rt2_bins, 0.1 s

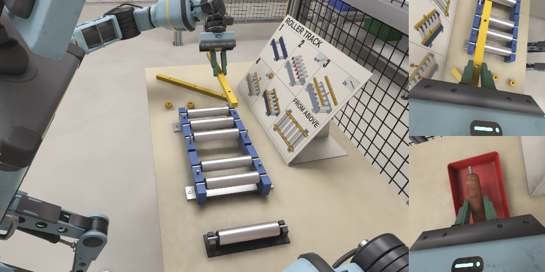R 775 -336 62, 52 8 -85, 15 -99 0, 29. L 572 345 129, 6 -64 -77, -100 -10 0, 18. Base. Camera 425 -473 564, 10 76 -65, 99 -10 4

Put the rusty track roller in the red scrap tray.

0 128 127 120 128 128 128 209 128 128 128 128 128 128 232 128 128 128
